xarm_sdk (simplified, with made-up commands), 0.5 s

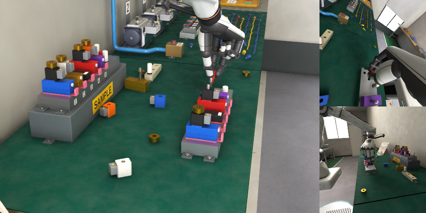R 516 -25 97, 1 -1 -100, -36 -93 0, 2, tips 21 56 176, 33 79 177, 9 80 178, -15 61 79, -31 60 72. Base. Camera 350 1157 517, 24 -88 -41, -96 -27 2
arm.set_servo_cartesian([516.1, -25.1, 97.0, 179.8, -0.6, -20.9])
arm.set_gripper_position(10)
arm.move_thumb(21.5, 56.3, 175.9)
arm.move_index(33.5, 78.9, 177.3)
arm.move_middle(9.3, 79.6, 177.7)
arm.move_ring(-14.6, 61.2, 79.4)
arm.move_little(-31.2, 59.6, 72.3)
base.move(0.0, 0.0, 0.0)

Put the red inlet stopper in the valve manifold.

arm.set_servo_cartesian([498.0, -8.9, 81.2, 180.0, 0.3, -21.0])
arm.set_gripper_position(0)
arm.move_thumb(22.5, 75.3, 168.9)
arm.move_index(31.5, 69.4, 173.8)
arm.move_middle(8.3, 68.1, 172.2)
arm.move_ring(-15.0, 61.7, 79.1)
arm.move_little(-30.3, 59.2, 72.7)
base.move(0.2, 0.0, 0.0)
